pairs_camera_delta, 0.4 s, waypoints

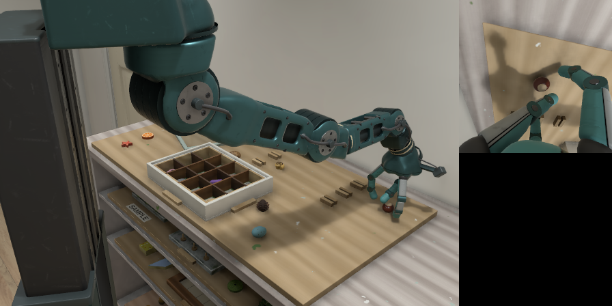R 428 126 1192, -2 90 44, -94 13 -32, 76, tips 0 35 135, 45 26 153, -45 26 152. Base. Camera 694, -1 -90 -45

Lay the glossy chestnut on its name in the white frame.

position x=+0 y=+0 z=+0 rotation rx=+0.0 ry=+0.0 rz=-0.1 grip=-16 thumb thumb_x=+0 thumb_y=+0 thumb_z=+0 index index_x=-18 index_y=-10 index_z=+8 middle middle_x=+18 middle_y=-10 middle_z=+9 | base forward=+0 left=+0 turn_left=+0.0
